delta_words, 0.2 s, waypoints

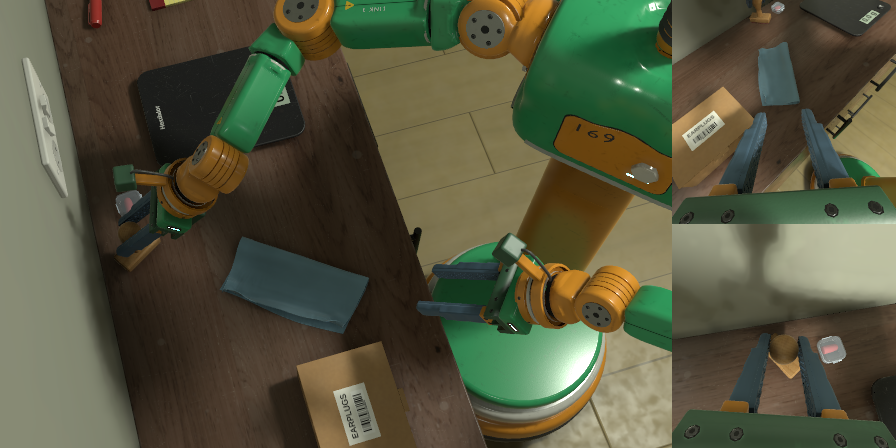R -265 1134 503, -61 79 -4, -4 2 100, 31. L 130 1052 397, -68 67 29, 40 1 92, 40. Camera 1192, 1 91 42, 100 -1 0

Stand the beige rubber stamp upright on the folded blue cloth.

R right 0 tipaway 0 close 30 L right 0
